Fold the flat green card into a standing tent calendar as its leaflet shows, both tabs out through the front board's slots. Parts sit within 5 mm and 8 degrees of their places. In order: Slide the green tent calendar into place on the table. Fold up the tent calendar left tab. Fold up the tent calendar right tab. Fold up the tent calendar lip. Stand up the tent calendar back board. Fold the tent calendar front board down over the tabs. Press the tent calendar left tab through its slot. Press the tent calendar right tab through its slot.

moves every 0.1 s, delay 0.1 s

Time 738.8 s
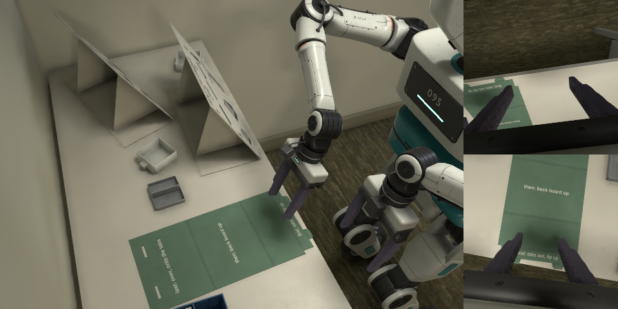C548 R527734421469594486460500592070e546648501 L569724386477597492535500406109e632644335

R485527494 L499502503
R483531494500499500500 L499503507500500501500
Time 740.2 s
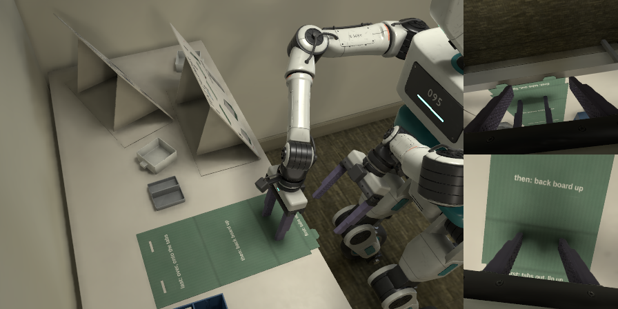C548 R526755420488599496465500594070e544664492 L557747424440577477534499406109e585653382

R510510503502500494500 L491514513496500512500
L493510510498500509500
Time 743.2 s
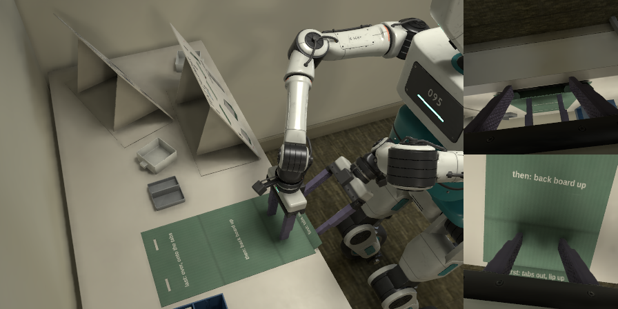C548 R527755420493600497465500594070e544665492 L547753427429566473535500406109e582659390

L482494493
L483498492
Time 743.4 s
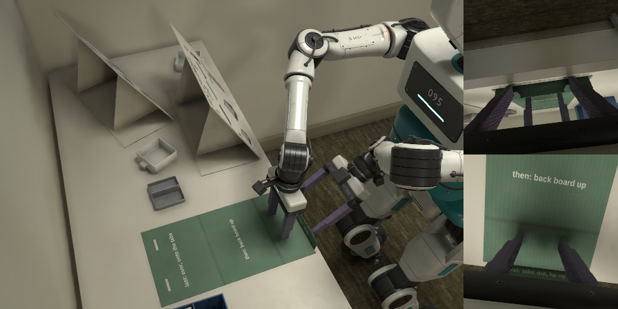C548 R527755420493600497465500594070e544665492 L544751426429565473535500406109e583657389

L485502493
L487505494
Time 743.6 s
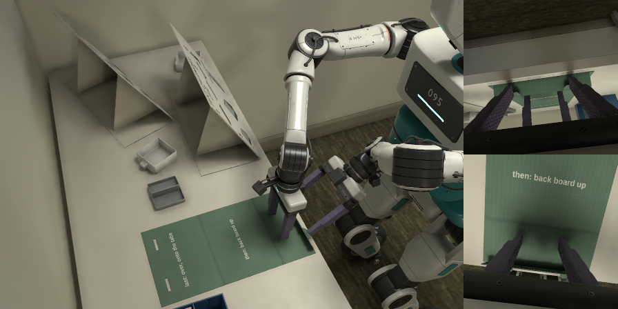C548 R527755420493600497465500594070e544665492 L541751425429565473535500406109e583657388

L490507495
L494507496
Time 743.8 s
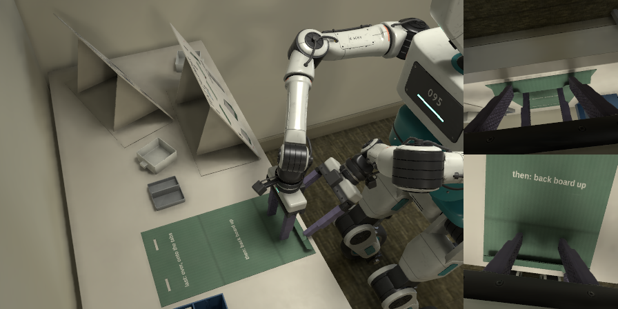C548 R527755420493600497465500594070e544665492 L539752424428564473535500406109e583657388

L497505498
hold
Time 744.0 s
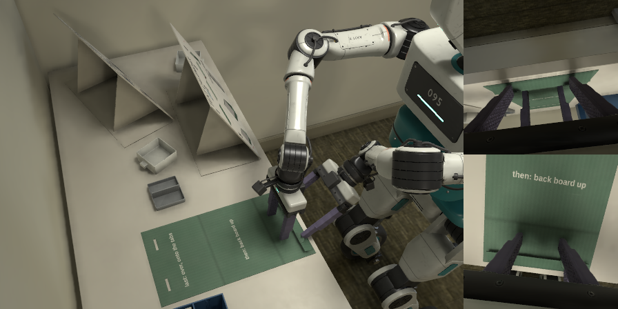C548 R527755420493600497465500594070e544665492 L538753424428564473535500406109e583658388

hold
L504495501
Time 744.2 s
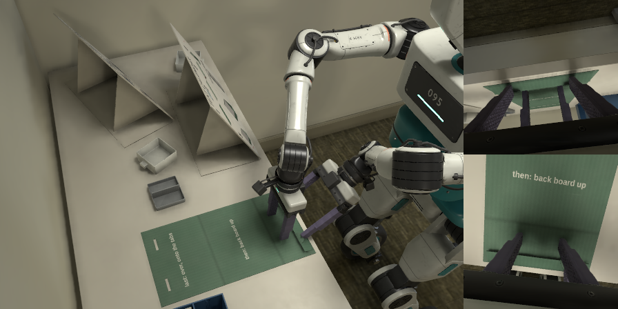C548 R527755420493600497465500594070e544665492 L538753424428564473535500406109e583658388

L511487502
L522480500501500497500
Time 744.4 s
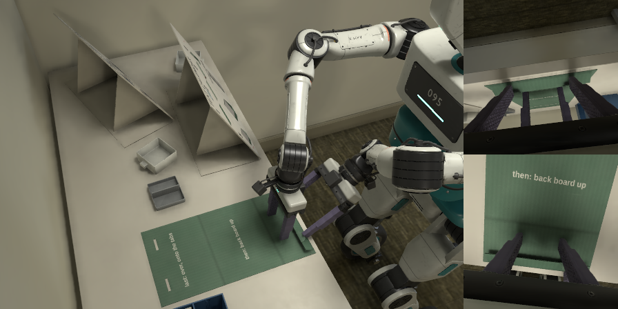C548 R527755420494600497465500594070e544665492 L540750425428564473535500406109e583656388

L532477493503500494500
L529476479506499491500
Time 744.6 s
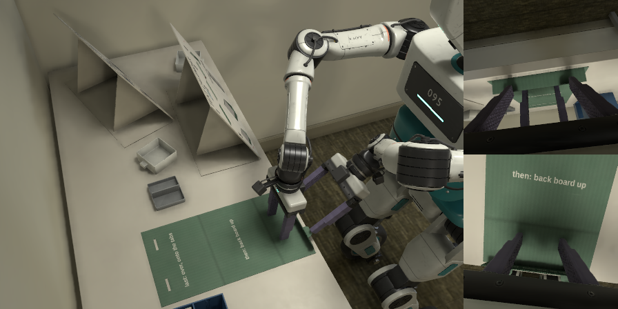C548 R527755420494600497465500594070e544665492 L547745424431568475535500406109e585651384

L521478465510497488491
L515482456516495487500e555470426
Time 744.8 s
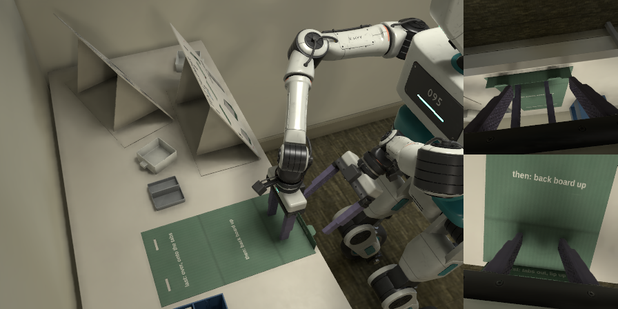C548 R527755420494600497465500594070e544665492 L552740416438575478537503407109e593644370

L513485453521492488500e569480424
R506510502 L509487456524488489500
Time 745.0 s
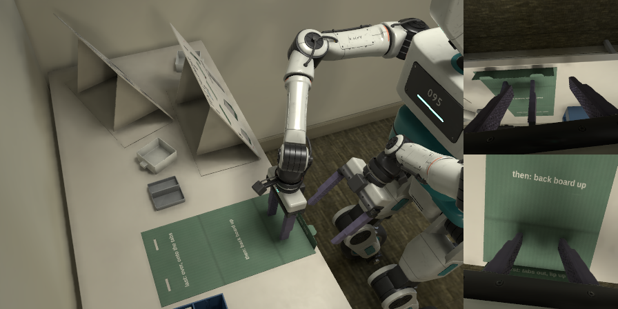C548 R527755420494600497465500594070e544665492 L555736406446583487543514411104e608639354

R508509503 L504488459526483490485e570515441
R511508504 L497489464529477492500
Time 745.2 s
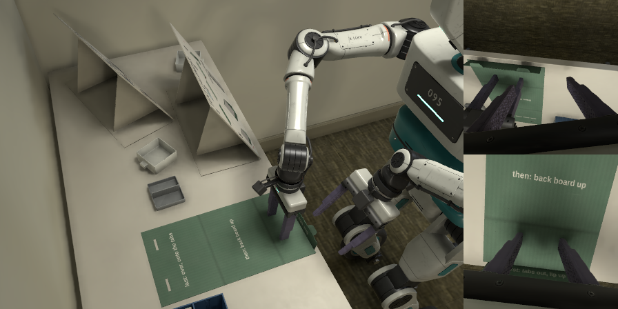C548 R528755420494600497465500594070e544665492 L556734397453588498555527421089e623642340

R514508506 L491491469531472494500
R518507507 L485493475531468494500
